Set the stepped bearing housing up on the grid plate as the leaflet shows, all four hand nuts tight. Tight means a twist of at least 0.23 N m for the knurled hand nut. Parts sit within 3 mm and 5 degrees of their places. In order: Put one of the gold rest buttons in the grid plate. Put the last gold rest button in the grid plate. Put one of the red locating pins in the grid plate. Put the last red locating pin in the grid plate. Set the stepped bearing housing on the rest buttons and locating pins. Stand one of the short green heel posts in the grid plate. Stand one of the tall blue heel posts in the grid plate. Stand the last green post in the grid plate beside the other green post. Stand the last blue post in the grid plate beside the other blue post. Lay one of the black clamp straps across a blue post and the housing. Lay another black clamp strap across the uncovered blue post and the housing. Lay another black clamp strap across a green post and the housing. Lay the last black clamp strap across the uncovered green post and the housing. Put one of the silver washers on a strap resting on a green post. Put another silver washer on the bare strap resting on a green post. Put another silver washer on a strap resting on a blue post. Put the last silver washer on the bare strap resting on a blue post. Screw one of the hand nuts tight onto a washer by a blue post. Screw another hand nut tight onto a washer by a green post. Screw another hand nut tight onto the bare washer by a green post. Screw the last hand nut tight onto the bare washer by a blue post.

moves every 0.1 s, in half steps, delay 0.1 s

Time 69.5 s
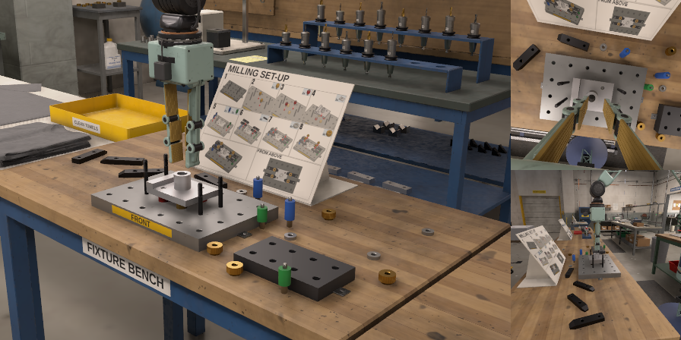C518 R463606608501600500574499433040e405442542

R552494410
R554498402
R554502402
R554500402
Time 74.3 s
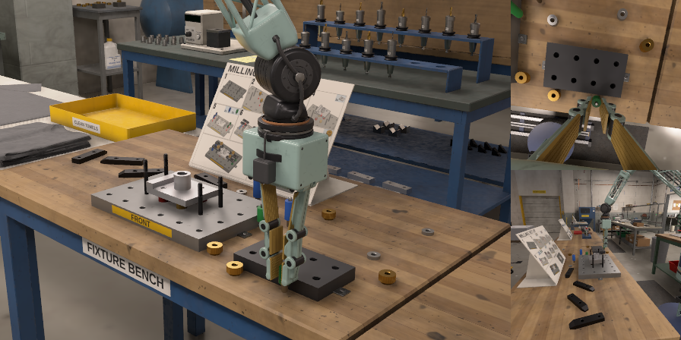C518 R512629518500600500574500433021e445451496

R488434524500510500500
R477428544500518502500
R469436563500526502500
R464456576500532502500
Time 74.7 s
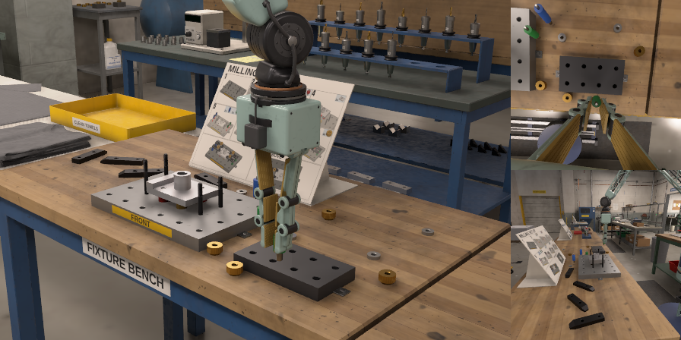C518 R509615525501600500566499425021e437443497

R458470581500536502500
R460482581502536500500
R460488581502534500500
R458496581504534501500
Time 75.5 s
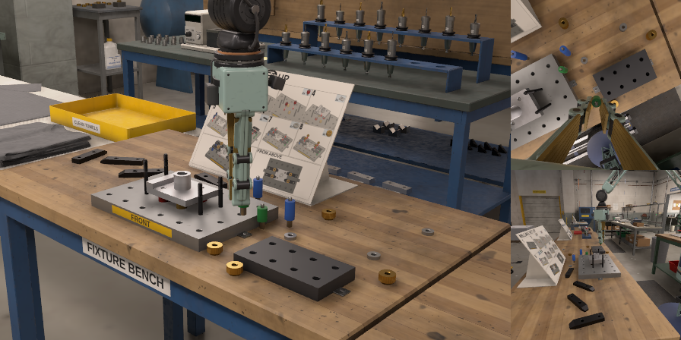C518 R492609559500600499519499402021e423439515

R461512579504536501500
R462520575504534501500
R466526568504530501500
R476536552502522500500
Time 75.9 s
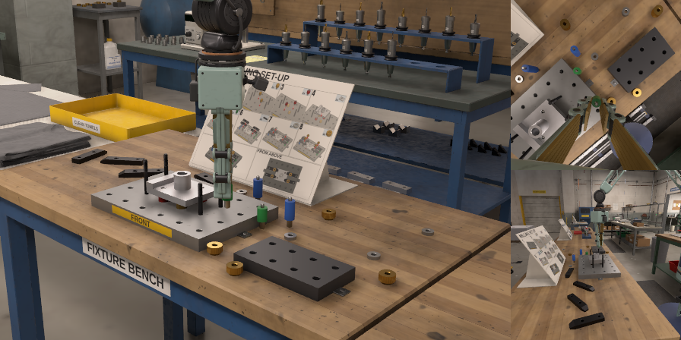C518 R484613576500600499493499400021e420442526

R484540531502512500500
R492534515504506501500
R497522503
hold
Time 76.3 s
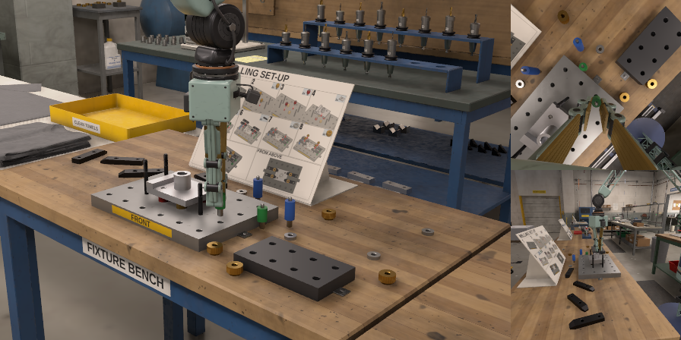C518 R481620582500600499484499401021e421447533

hold
hold
hold
hold
R500500500
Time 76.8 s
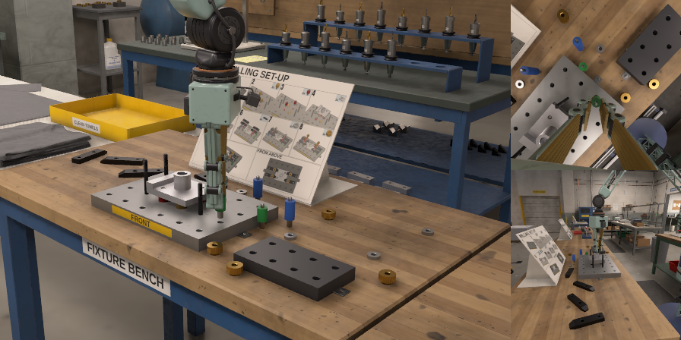C518 R481621582500600500484500401021e421447533

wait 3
R500506500
R500516500
R500524500
R500526500
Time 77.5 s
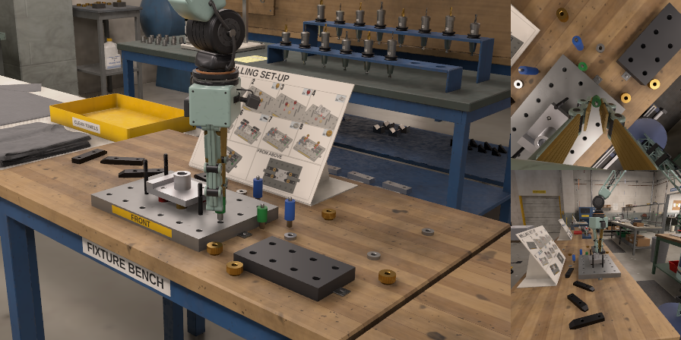C518 R481623582500600500485500401021e422448533

R500524500
R500520500
R500510500
hold
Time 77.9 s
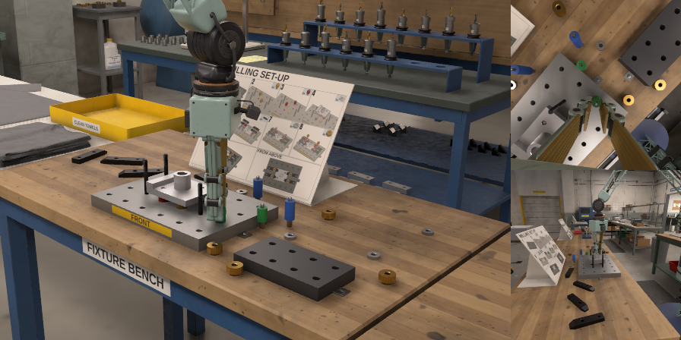C518 R481628582499600500485500401021e424451535

hold
R500502500500500500513
hold
hold
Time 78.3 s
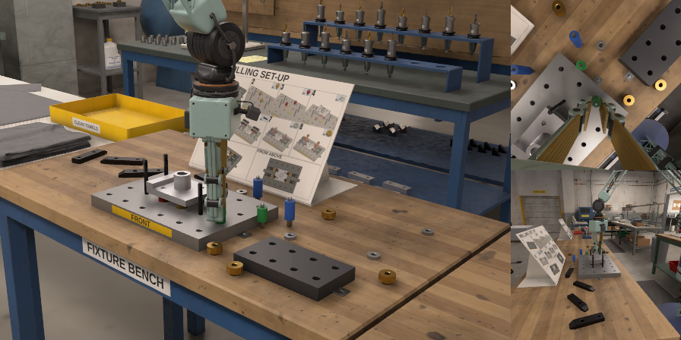C518 R481628582500600500485500401022e424451535

hold
R500500500
hold
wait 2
R500486500
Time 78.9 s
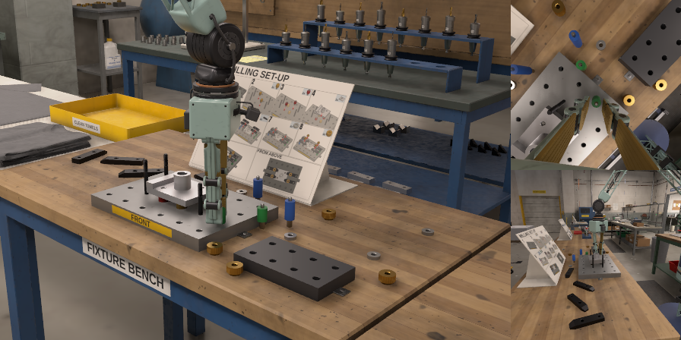C518 R481628582500600500485500401034e424451535

R504470501500500500506
R516446504
R535434510
R563438519
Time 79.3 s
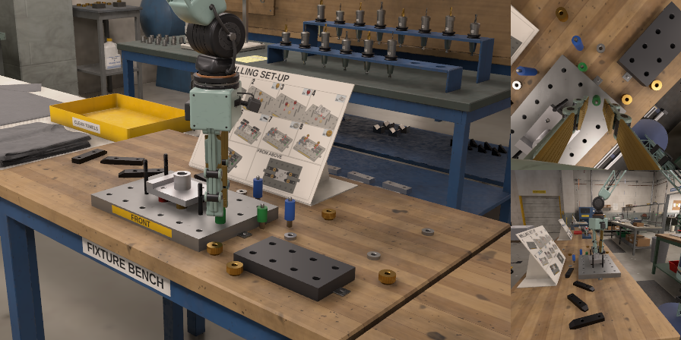C518 R482622582500600500485500401040e422448533

R587456524
R602480530
R606494531
R596504527
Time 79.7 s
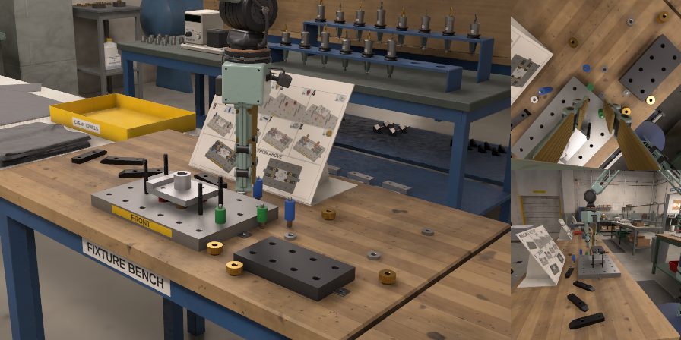C518 R499611587499600500485500401040e427452532

R585510524
R563512519
R544518512
R523520505
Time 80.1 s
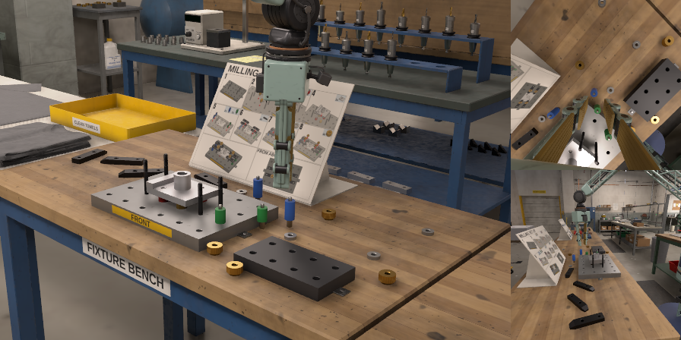C518 R516612592498600499485499401040e437464535

R508518502
R500514500
hold
hold
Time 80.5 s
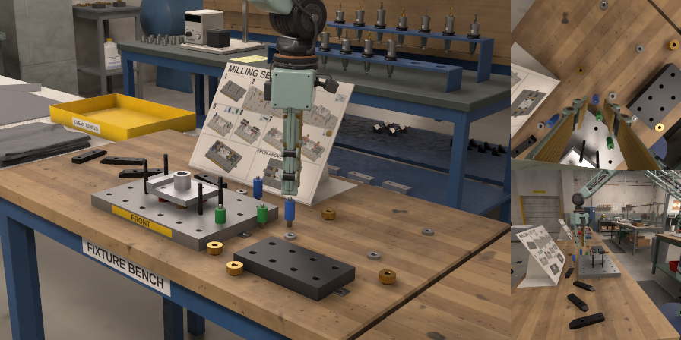C518 R519616592499600500485500401040e440467535

hold
hold
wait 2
R500512500
R500528500
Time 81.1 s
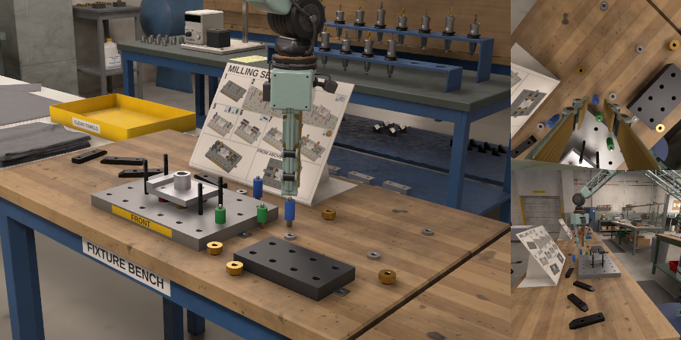C518 R519616592500600500485500401040e439467535

R500542502
R500546502
R500538500
R500528500
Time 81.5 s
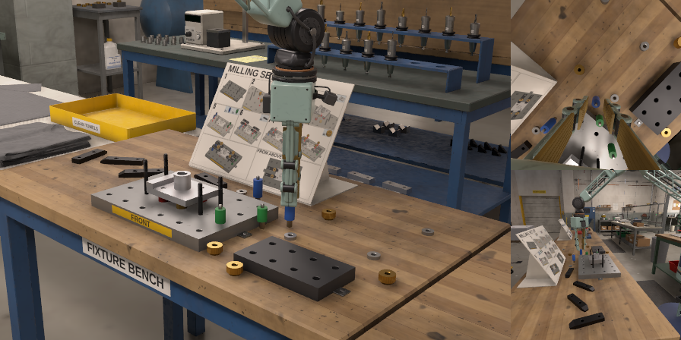C518 R519622593500600500485500401040e441471537

R500510500
R500502500
hold
R498500500500500500460
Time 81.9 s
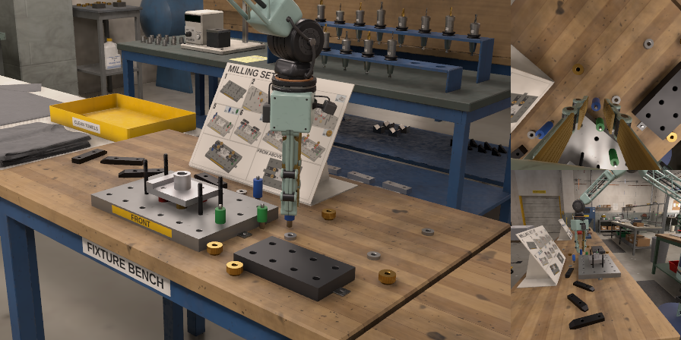C518 R519627593500600500485500401040e442473538

hold
R500500500
hold
hold
hold
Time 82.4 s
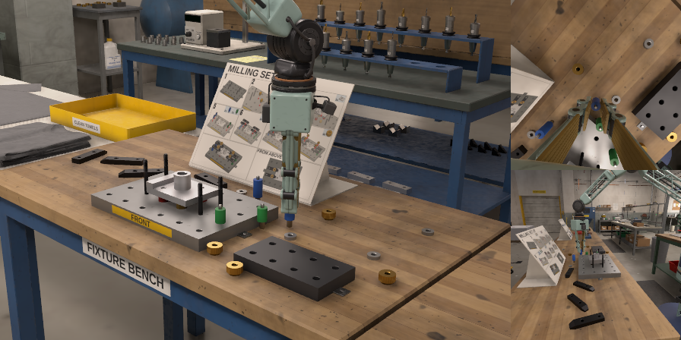C518 R519627593500600500485500401022e442473538

hold
hold
R500488500
R498472500
R493444503
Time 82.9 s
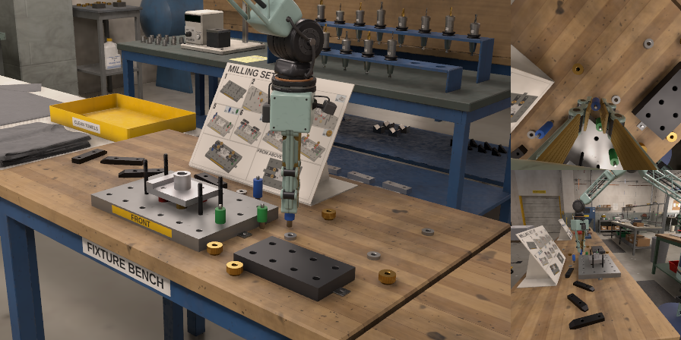C518 R519627593500600500485500401021e442472537

R486422507
R468412513
R450414521
R433426530
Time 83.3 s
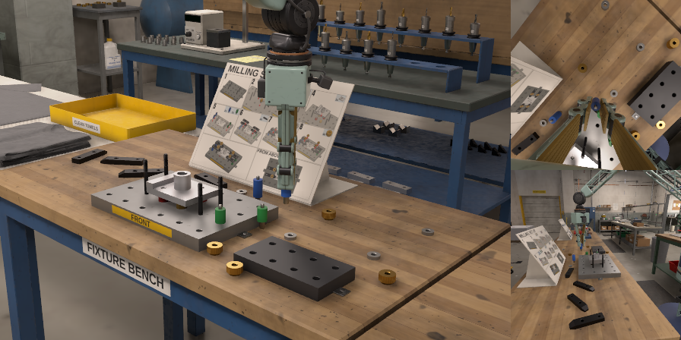C518 R516612594500600501485501401021e436463535

R420438535
R411454537
R406466540
R404478541
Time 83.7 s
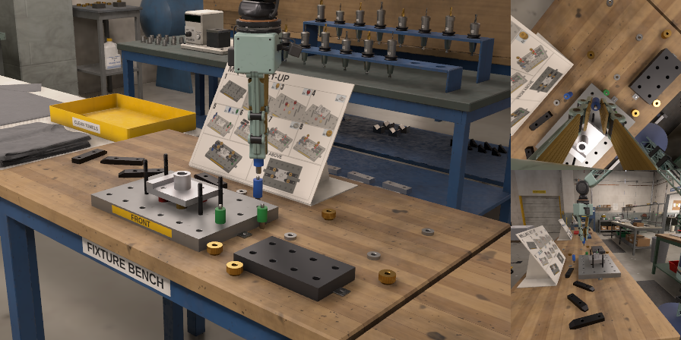C518 R500598601501600500484501401021e423451536

R402486543
R402490543
R402496543
R400498542
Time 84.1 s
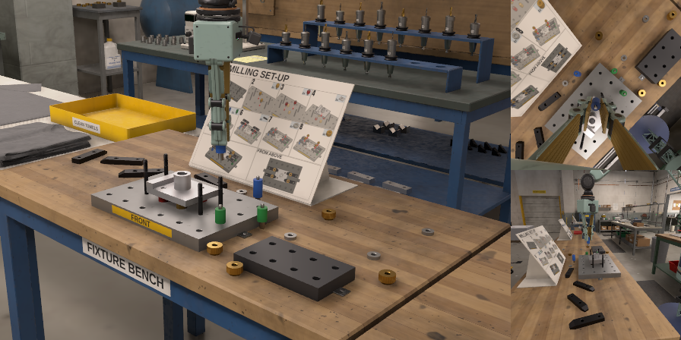C518 R479595610501600500484500401021e410444540

R402498543
R402500541
R400500540
R400500542
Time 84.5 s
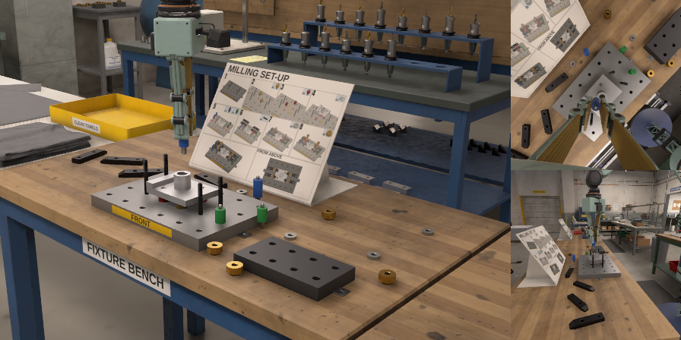C518 R458595619501600500484500401021e399440545

R402504543
R408522540
R418544534
R438566527
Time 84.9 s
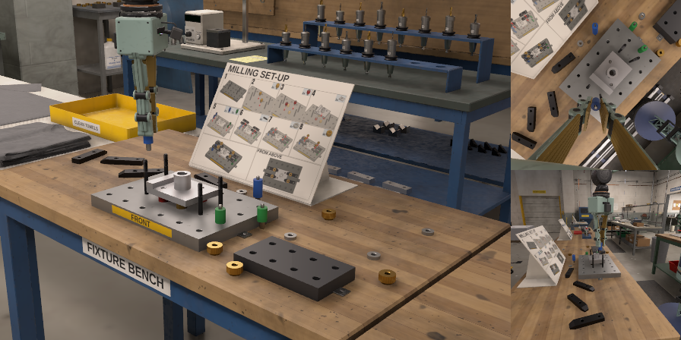C518 R440595627501600500484500401021e388438550

R459578517
R479576510
R491562502
R498540500
